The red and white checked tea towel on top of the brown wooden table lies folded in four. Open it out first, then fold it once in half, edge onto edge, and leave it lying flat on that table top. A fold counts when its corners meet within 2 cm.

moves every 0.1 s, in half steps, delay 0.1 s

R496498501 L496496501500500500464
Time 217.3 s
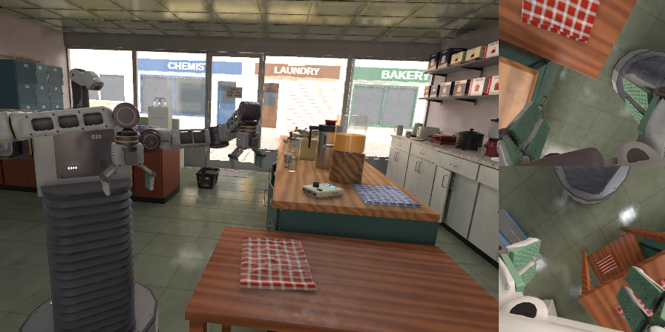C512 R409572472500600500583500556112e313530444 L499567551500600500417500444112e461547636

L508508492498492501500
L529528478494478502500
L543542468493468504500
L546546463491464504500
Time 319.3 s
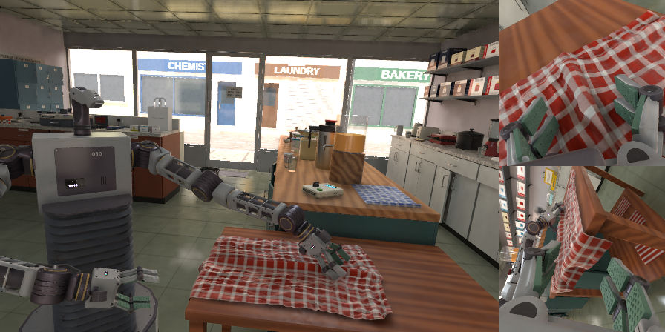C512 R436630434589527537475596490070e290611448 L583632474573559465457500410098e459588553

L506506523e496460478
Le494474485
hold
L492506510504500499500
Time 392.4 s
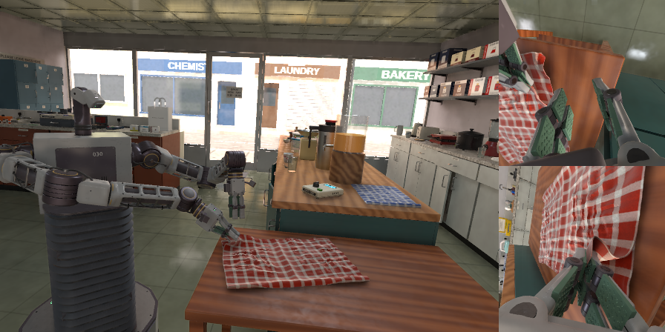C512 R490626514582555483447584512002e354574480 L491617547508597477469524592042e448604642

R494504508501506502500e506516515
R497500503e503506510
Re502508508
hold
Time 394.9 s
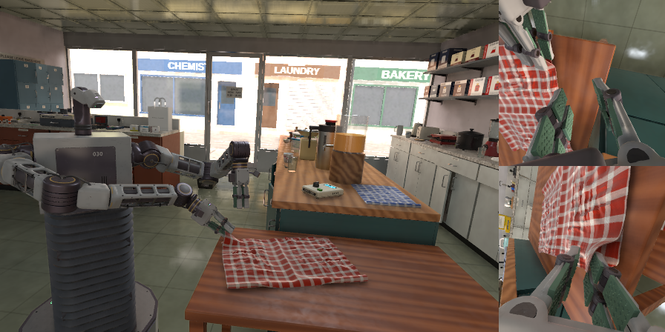C512 R483625524582554483447584510018e352580478 L495607550508597476469525592042e450598643

R457486516499498498500
R451478511499496498500
R449472509500494500500
R458474505
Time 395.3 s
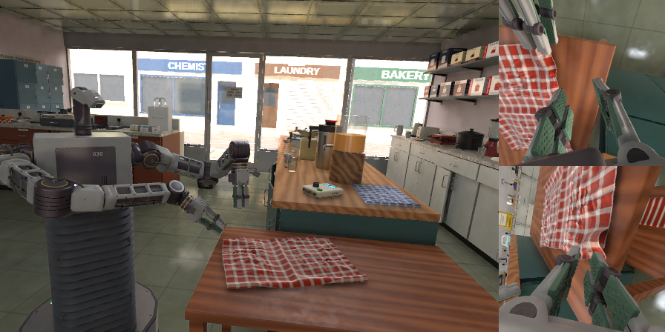C512 R474622528583554485447584509018e348581473 L495607550508597476469525592042e450598643

R469478502501496502500
R484486500
hold
hold
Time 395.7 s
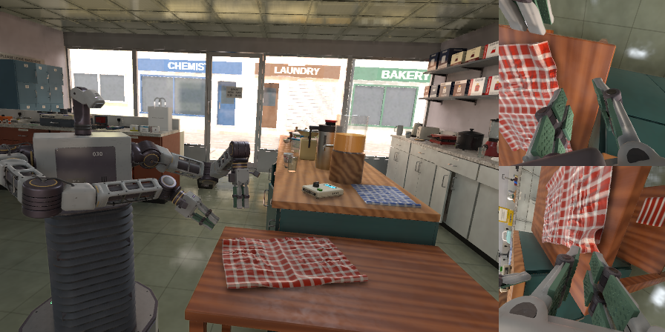C512 R468618528583554488446584507018e345579468 L495607550508597476469525592042e450598643

hold
hold
L496494501
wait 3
R490506501e500502500 L487504474504500501528
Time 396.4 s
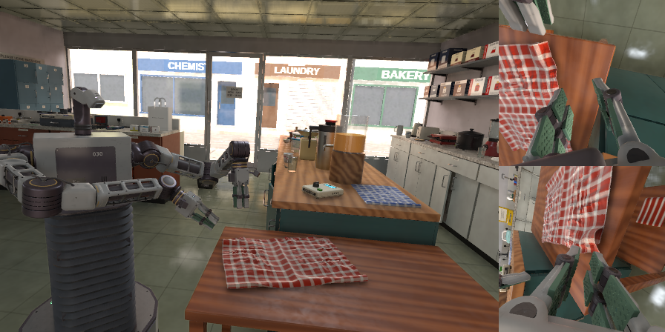C512 R468618528583555488446584507018e345579468 L495606550508597476469525592042e450598643

R484514500e495506495 L478512448507500502500
R482518496e495508495 L473516437509500502500
R482518496e492512494 L474516439509500502500
R484516500e492510494 L478514448507500502500
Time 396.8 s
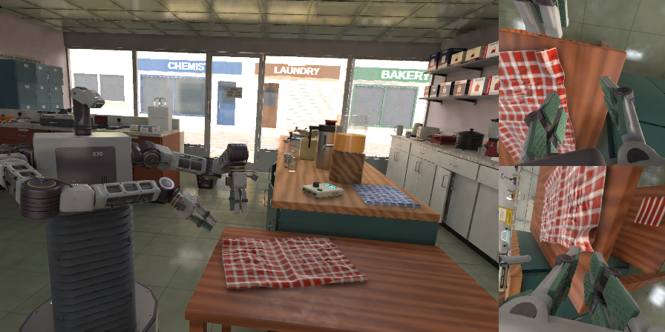C512 R466621528583554488446584507018e344580467 L492609542506598481469520593069e455588641

R486514502e495512497 L483510459504500501500
R490512501e494524500 L485508465502500501500
R491524498502500499500e490544503 L483516465502498501500
R493540496e488546503 L482522463504498501500
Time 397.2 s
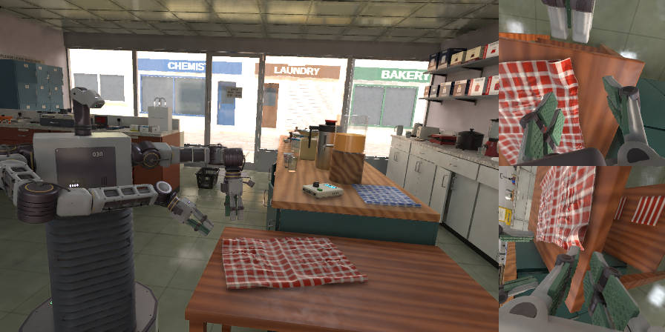C512 R463625528583554488446584507018e342583466 L488613532505599486469515594070e461569637

R492554494500500500500 L485528465505500503500
R495560495 L485530467505500503500
R497560497501500502500 L487530473502500501500
R497552497 L488526476502500501500
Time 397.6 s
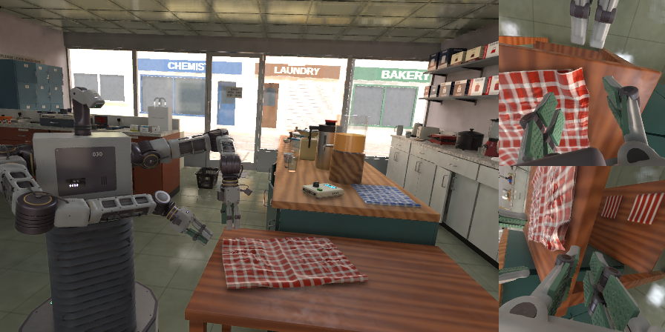C512 R462636526583555488446584508018e340592467 L485619524504600491468510594070e463548628

R497534497 L492518484
R496514499
L496498499
hold
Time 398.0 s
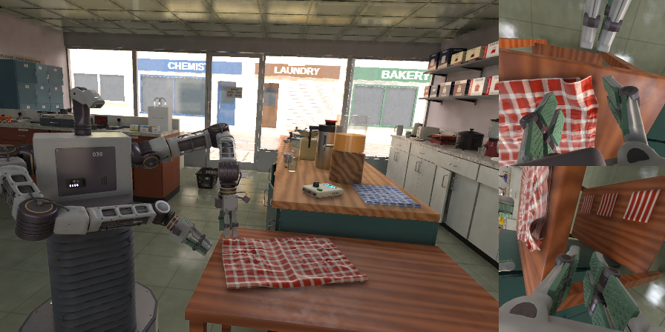C512 R462645526582555488445583508018e339597468 L484624521503600492468508594070e464543622

hold
Le503508497
Re501506504 Le504518501
Le506526500
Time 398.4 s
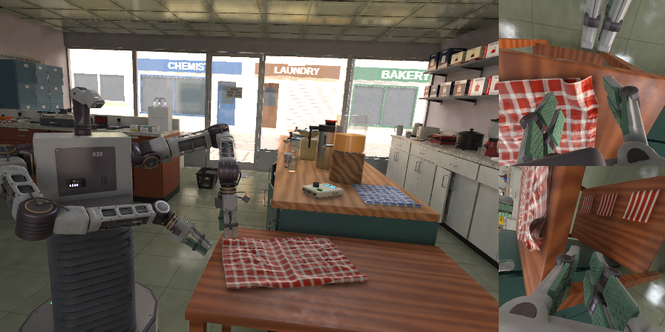C512 R462645526582555488445583508018e339597468 L484624521503600492468509594070e464544622

Le506528500
Le506524498
Le504522501
Le504520499
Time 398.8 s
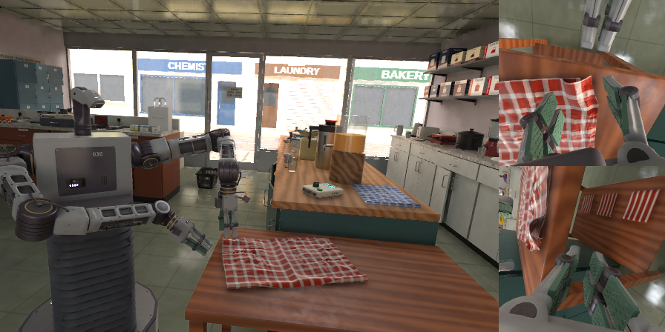C512 R462645526582555488445583508018e339597468 L484624521503600492468508594070e465549623

Le504520499
hold
Le503516497
R498498501 L498496501
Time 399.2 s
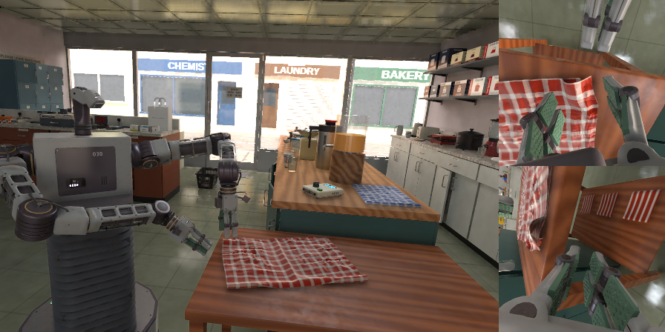C512 R462644526582555488445583508018e339597468 L484624521503600492468508594070e465554624

Le503514495
Le503514495
Le503514495
hold
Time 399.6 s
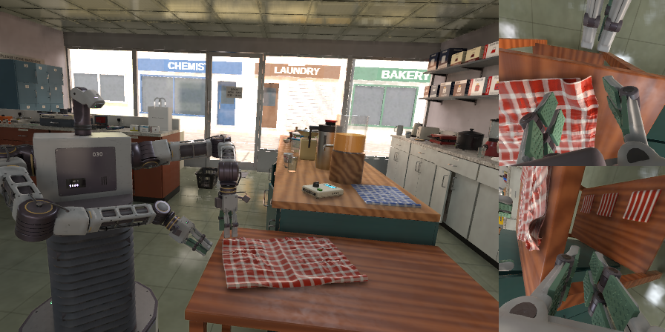C512 R462645526582555488445583508018e339597468 L484624521503600492468508594070e466557624

Le502510499
hold
hold
hold
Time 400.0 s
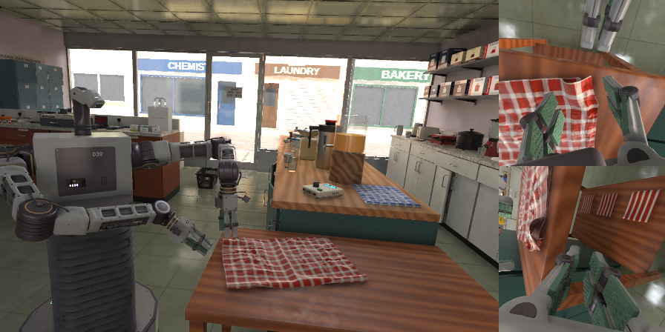C512 R462645526582555488445583508018e339597468 L484624521503600492468508594070e466559625

hold
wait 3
Le500486494
hold
Le500484494
